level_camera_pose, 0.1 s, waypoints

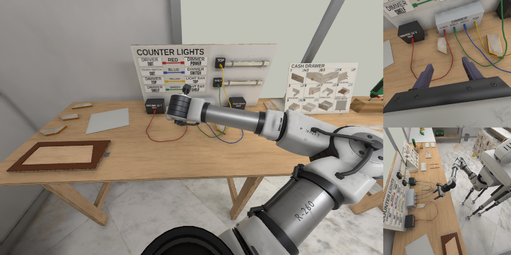R -37 359 489, -3 67 74, 100 1 4, 70. Base. Head -4 41. Camera 512, 0 66 76, 100 0 0
R491590372497567574600501504070 B500500500 E500500

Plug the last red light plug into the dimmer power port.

R491587366497567574600501504070 E501500
